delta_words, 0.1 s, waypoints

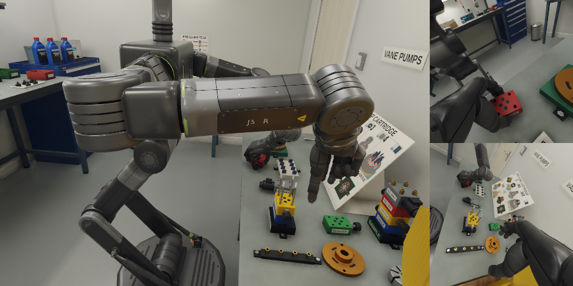R 218 277 424, 0 100 0, 63 0 78, 72, tips 15 3 125, 24 90 126, 6 91 126, -10 41 66, -21 39 60. L 203 509 957, 11 95 29, 93 0 -36, 42, tips 15 -17 124, 24 -74 125, 6 -74 125, -10 -40 59, -21 -40 54. Base. Camera 530, 2 41 91, 100 -4 0

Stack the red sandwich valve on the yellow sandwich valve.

R left 1 tipaway 0 close 1t500500500i500501500m500500500l501500499 L right 0 tipaway 0 close 14t503467491i498517496m499516495r500499498l500499498 B500500500
